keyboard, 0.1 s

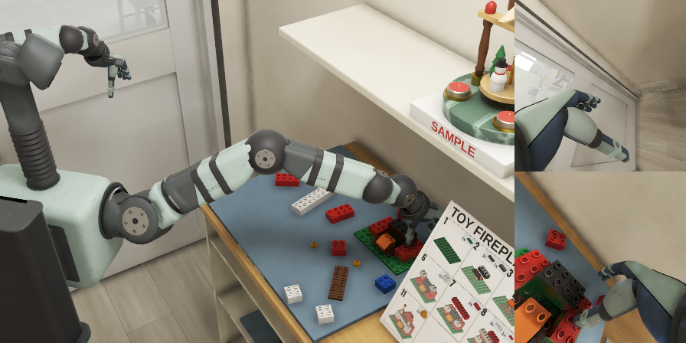R 329 1001 1054, 1 100 -1, 88 0 47, 74, tips 13 -4 105, 20 82 105, 5 83 105, -9 34 55. L -417 829 1498, 0 100 0, -28 0 -96, 81, tips 13 10 103, 18 -89 104, 3 -89 105, -11 -90 102. Base. Camera 1063, -3 61 80, 100 5 0

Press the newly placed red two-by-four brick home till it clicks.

R> f3 x1
